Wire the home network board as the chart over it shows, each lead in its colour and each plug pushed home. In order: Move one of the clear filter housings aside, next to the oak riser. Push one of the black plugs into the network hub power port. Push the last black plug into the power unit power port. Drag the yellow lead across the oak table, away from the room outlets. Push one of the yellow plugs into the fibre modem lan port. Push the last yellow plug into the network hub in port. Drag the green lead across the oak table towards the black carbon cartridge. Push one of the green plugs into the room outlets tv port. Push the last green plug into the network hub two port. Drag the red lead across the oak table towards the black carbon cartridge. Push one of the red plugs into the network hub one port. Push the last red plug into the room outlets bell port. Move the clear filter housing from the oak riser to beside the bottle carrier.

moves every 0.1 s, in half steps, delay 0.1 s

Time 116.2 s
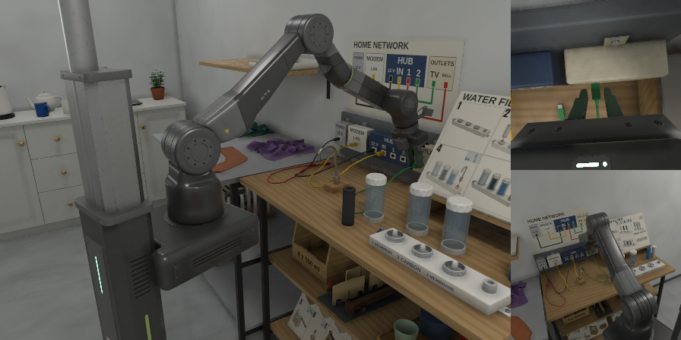C518 R627605570534592519547500412028e533499536

R455472506499502503503
R438474512496502506500
R423482518496502508505
R412494522496504508500
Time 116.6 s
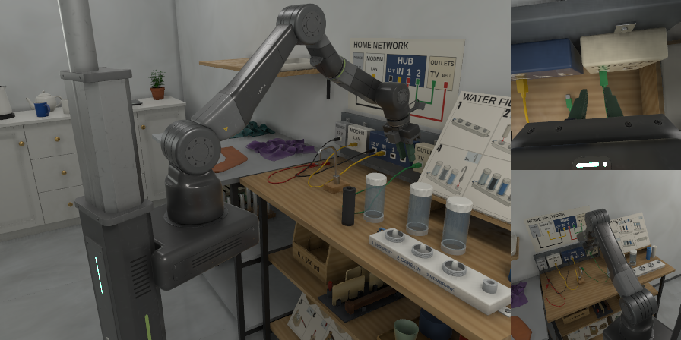C518 R618599572533593517547500412028e527492536

R414512521496504508506
R426530519496502506500
R445542512498502505500
R461546510
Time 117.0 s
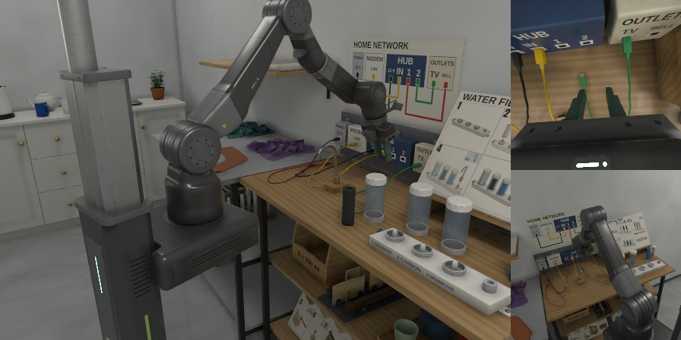C518 R601602576528595514544500410034e519487539

R476542505
R488530502
R494516500
hold
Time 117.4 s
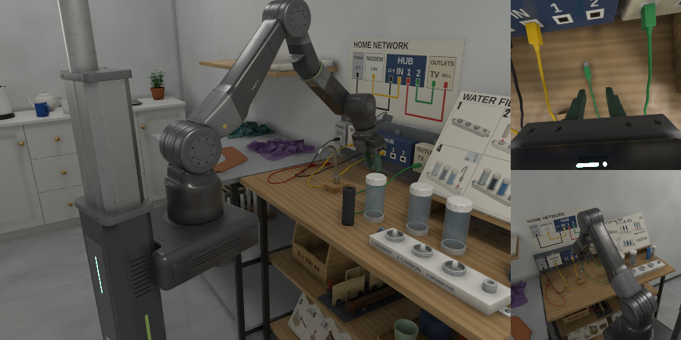C518 R595611578527595514544500410034e519489543

R497500499
hold
hold
R504504505498498501500
R511514511498496501500
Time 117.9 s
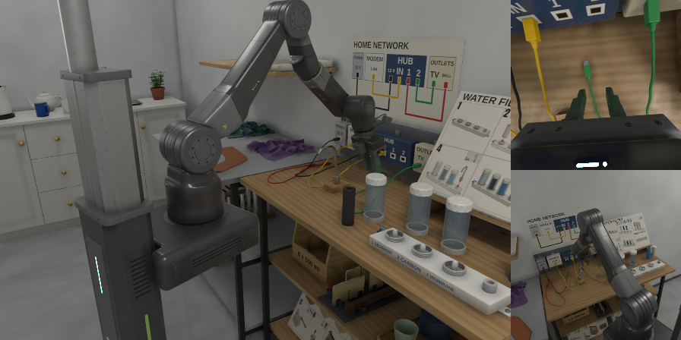C518 R595612578527595513544500410034e519490543

R518526521500492500500
R526534529500490500500
R526540529500490500500
R521544526500492500500
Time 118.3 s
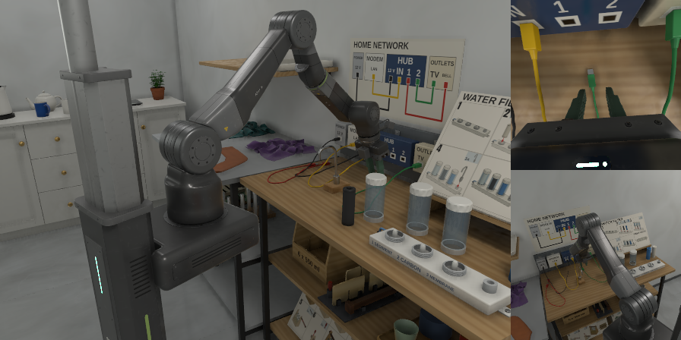C518 R600619583526596514549500413034e524496547

R513542517500494500500
R505538507
R500526500
R499514498
